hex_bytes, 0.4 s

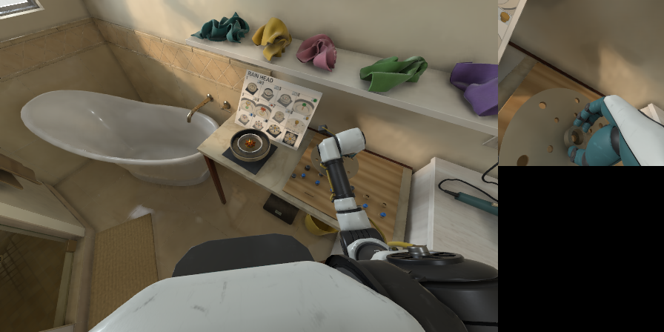R 381 589 447, 0 100 0, 72 0 70, 28, tips 15 25 124, 24 68 126, 6 68 125, -10 43 56, -22 42 51. Base. Head -6 56. Camera 1548, -1 82 57, 100 1 0

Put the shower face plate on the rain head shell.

81A7E97F37FA7F9800DE480080080080080080080080080080080080080080080091DC5D77B800800
